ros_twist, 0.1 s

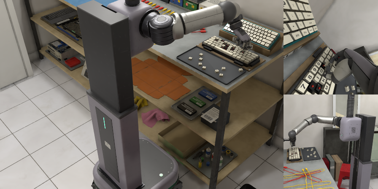R 571 -230 47, 0 0 -100, -6 -100 0, 6, tips 15 26 90, 15 50 92, 6 37 53, -8 36 47. Base. Camera -784 -1043 976, 50 60 -62, 75 -66 -4

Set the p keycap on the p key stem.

twist: {linear: {x: 0.007, y: 0.008, z: -0.005}, angular: {x: 0.00, y: 0.00, z: 0.00}}
gripper: {position: 0.000}
thumb: {thumb_x: 0.000, thumb_y: 0.000, thumb_z: 0.000}
index: {index_x: 0.000, index_y: 0.000, index_z: 0.000}
middle: {middle_x: 0.000, middle_y: 0.000, middle_z: 0.000}
ring: {ring_x: 0.000, ring_y: 0.000, ring_z: 0.000}
cmd_vel: {linear: {x: 0.000, y: 0.000}, angular: {z: 0.00}}
